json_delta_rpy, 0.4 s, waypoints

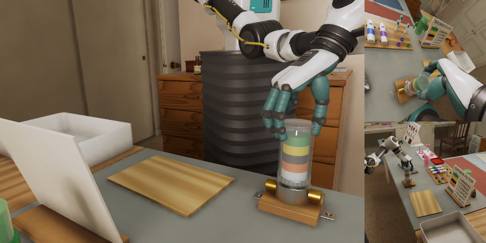R 589 -235 148, 1 -1 -100, -10 -99 1, 49, tips 16 13 124, 23 76 125, 7 77 125, -10 43 56, -22 42 50. Camera 964 -538 296, -93 24 -27, 26 96 -5

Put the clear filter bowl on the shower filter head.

{"arm": {"position": {"x": -1.4, "y": 4.2, "z": -0.3}, "rotation": {"roll": 0.3, "pitch": 1.0, "yaw": 1.9}, "grip": 0.61, "thumb": {"thumb_x": 0.5, "thumb_y": -5.3, "thumb_z": 0.2}, "index": {"index_x": -0.3, "index_y": 7.0, "index_z": 0.3}, "middle": {"middle_x": -0.1, "middle_y": 6.9, "middle_z": 0.5}, "ring": {"ring_x": 0.7, "ring_y": -0.6, "ring_z": 0.6}, "little": {"little_x": 0.4, "little_y": 0.0, "little_z": 0.0}}}
